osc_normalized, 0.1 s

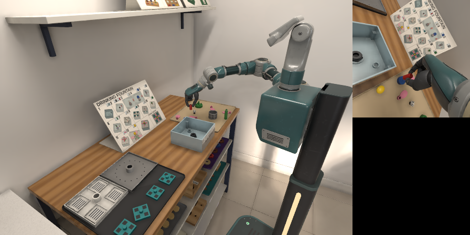R 584 -57 1023, 12 -6 -99, 68 73 4, 3, tips 16 34 124, 16 61 125, 7 44 67, -10 41 59, -22 41 53. Base. Camera -139 830 1565, 61 -63 -48, -73 -68 -3

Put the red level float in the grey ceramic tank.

[-0.077, 0.111, -0.023, 0.001, -0.010, 0.086, 0.99, 0.000, 0.000, 0.000, 0.000, 0.000, 0.000, 0.000, 0.000, 0.000, 0.000, 0.000, 0.000, 0.000, 0.000, 0.000, 0.000, 0.000, 0.000]
